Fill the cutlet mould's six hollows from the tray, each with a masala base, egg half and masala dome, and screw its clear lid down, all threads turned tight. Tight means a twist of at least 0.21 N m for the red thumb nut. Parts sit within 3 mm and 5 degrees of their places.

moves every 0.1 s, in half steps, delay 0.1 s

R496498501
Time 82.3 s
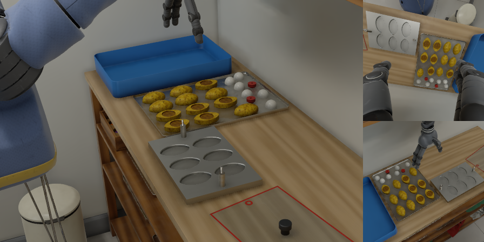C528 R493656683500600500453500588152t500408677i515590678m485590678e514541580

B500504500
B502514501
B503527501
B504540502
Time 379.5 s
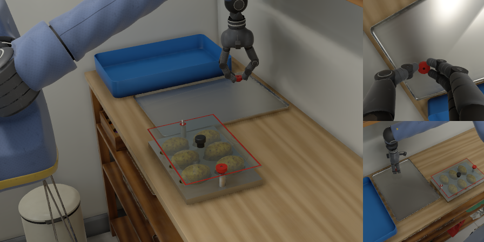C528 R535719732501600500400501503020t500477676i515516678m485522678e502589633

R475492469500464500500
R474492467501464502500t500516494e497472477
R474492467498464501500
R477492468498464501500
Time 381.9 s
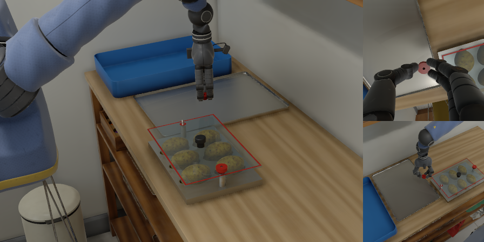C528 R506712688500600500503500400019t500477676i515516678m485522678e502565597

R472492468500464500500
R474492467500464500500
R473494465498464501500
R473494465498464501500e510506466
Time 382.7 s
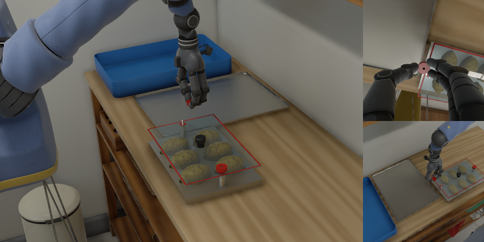C528 R495710672500600500558500419019t500477676i515516678m485522678e500559583

R472494468500464500500
R471494464500464500500
R473492464498464501500
R475496469498470501500
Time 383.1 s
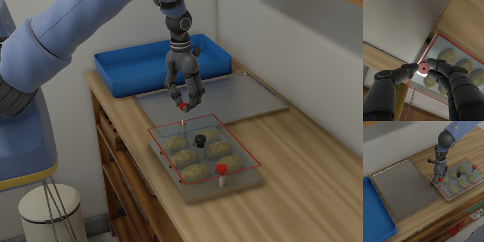C528 R489709664500600500578500438019t500477676i515516678m485522678e498556577

R480502478500480500500e506508478
R488504485500490500500t500514495i500490496m500488495e515520479
R493506494t500511497i500492497m500490497e522528485
R498506501e519526493
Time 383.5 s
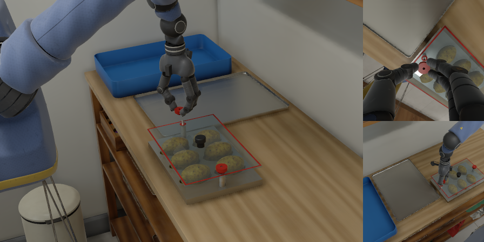C528 R486710660500600500584500446020t500477676i515516678m485522677e500559573

R499504503e512516497
hold
hold
hold
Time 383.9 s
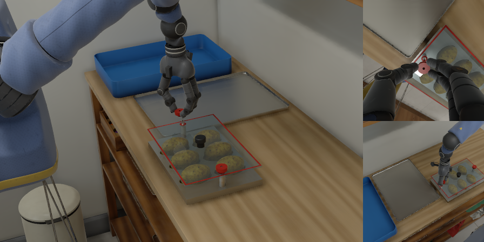C528 R486711661500600500584500446020t500476677i515516678m485522678e502561573

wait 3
R497500503
R498500505
hold
hold
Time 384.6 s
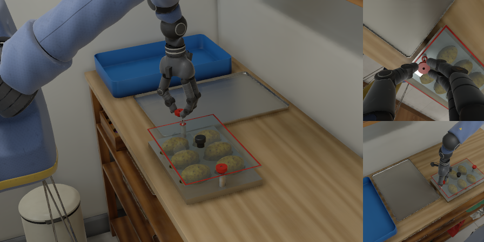C528 R486711661500600500584500446020t500476677i515516678m485522678e502561573

hold
R500502506499498498500
R502506510
R504510511500500500500
R503510507
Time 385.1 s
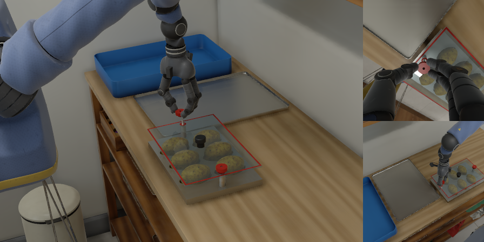C528 R487713662500600500584500446020t500476677i515516678m485522678e503562575

R500510504
R497510503
R496510501
R498510501
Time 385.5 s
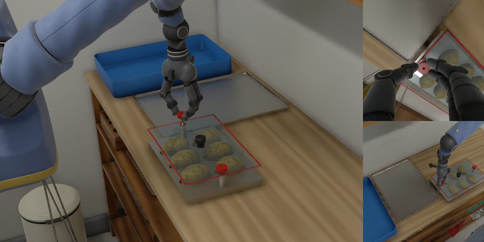C528 R488715663500600500584500446020t500476677i515516678m485522678e504564577

R498510501
R498510501t500512496m500489496
R496512501t500514495i500490497m500488496
R497508503t500511496i500492497m500490496
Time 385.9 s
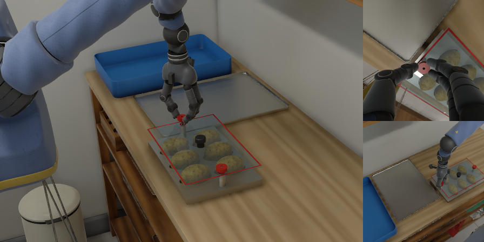C528 R488718663500600500584500446020t500477677i515516678m485522678e505566578

R497504503t500512496m500489496
Rt500513495i500490496m500487496
Rt500515494i500488495m500486495
Rt500516494m500485495
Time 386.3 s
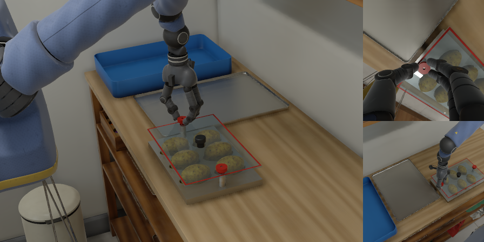C528 R488719663500600500584500446019t500477676i515516678m485522677e505566578

R496500501500502500500
R496500501500516500500t500515494
R499500503500534500500e507508495
R499500503500562500500
R499500503502586499500e513520489
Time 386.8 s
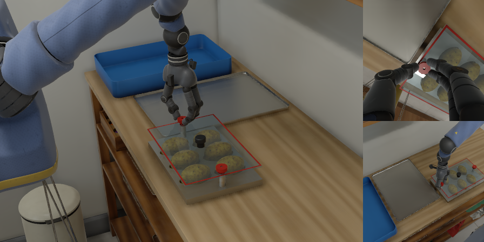C528 R488719663500600500573500431019t500477676i515516678m485522677e506567578

R501500502502594499500
R501500502501596502500e514522486
R501500502501598502500
R500500500502596499500
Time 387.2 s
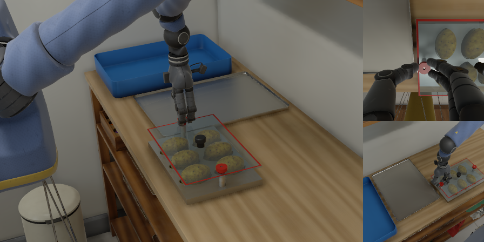C528 R489719663500600500511500401019t500478676i515517678m485522677e508571575

R500500500502598499500e512522487
R500500500500598500500
R498500501500596500500e511520489
R500500500502598499500
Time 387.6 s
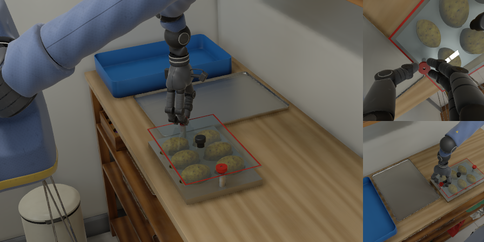C528 R489719662500600500442500419019t500478676i515517677m485522677e511575573

R500500500502598499500e512522487
R498500501500598500500
R498500501500596500500e510520492
R498500501500596500500
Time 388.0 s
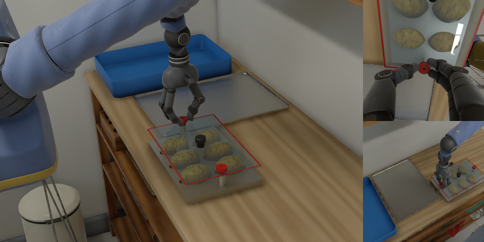C528 R489719661500600500405500469019t500478676i515517677m485522677e512578571

R498500501502598499500e508520488
R498500501502598499500
R498500501500598500500e510518492
R498500501500598500500
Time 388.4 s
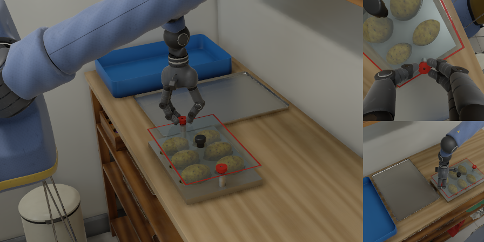C528 R488719661500600500413500549019t500478676i515517677m485522677e514582569

R496500501500596500500e509518494
R496500501500596500500
R496500501500598500500e508518493
R496500501500598500500
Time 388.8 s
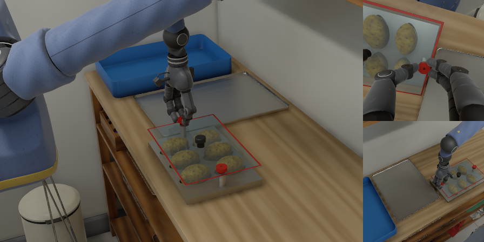C528 R487719661500600500467500594019t500478676i515517677m485522677e516585568

R496500501500596500500e507518497
R497500503500598500500
R497500503500596500500e507518497
R499500503500578500500
